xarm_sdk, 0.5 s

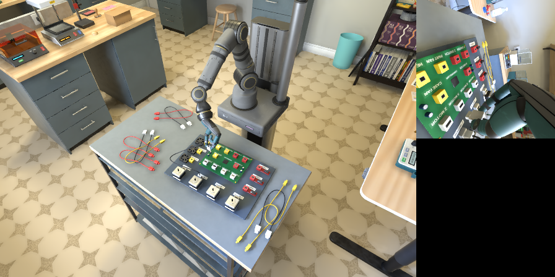R 484 98 964, 53 4 -85, -2 100 3, 7, tips 14 25 105, 14 50 106, 5 38 53. Base. Camera 1009 553 1758, -51 -45 -73, -62 78 -5
arm.set_servo_cartesian([484.4, 98.1, 964.0, 178.0, 32.1, -179.7])
arm.set_gripper_position(69)
arm.move_thumb(14.2, 24.6, 104.5)
arm.move_index(14.2, 49.6, 105.7)
arm.move_middle(5.4, 38.0, 53.0)
base.move(0.0, 0.0, 0.0)

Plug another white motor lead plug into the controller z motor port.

arm.set_servo_cartesian([509.3, 95.3, 931.6, 177.4, 35.9, -178.8])
arm.set_gripper_position(0)
arm.move_thumb(15.8, 39.7, 99.6)
arm.move_index(15.9, 35.1, 99.9)
arm.move_middle(5.4, 38.0, 52.9)
base.move(0.0, 0.1, 0.0)
